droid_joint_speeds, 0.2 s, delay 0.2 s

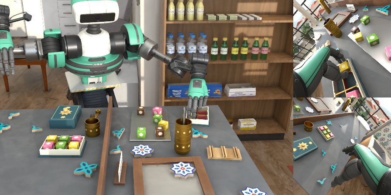R joints 139 90 -82 113 -88 94 -157, 445 -396 229, 0 0 -100, 100 0 0, 96, tips 15 -12 123, 21 106 124, 4 106 125, -13 107 122, -28 104 102. L joints 77 36 -34 73 63 -78 -12, 698 249 41, 2 -3 -100, -87 49 -4, 33, tips 14 -23 125, 24 -71 126, 6 -71 125, -10 -43 56, -22 -42 51. Torso joints 143. Base. Camera 1724 -333 602, -86 33 -39, 35 93 0

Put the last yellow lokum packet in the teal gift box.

[0.00, 0.00, 0.00, 0.00, 0.00, 0.00, 0.00, 0.00, 0.000, 0.000, 0.000, 0.000, 0.000, 0.000, 0.000, 0.000, 0.000, 0.000, 0.000, 0.000, 0.000, 0.000, 0.000, 0.17, -0.11, -0.13, 0.28, -0.52, -0.14, 1.03, 0.65, 0.000, 0.000, 0.000, 0.000, 0.000, 0.000, 0.000, 0.000, 0.000, 0.000, 0.012, 0.011, 0.007, 0.010, 0.023, 0.000, 0.000, 0.000, 0.00]
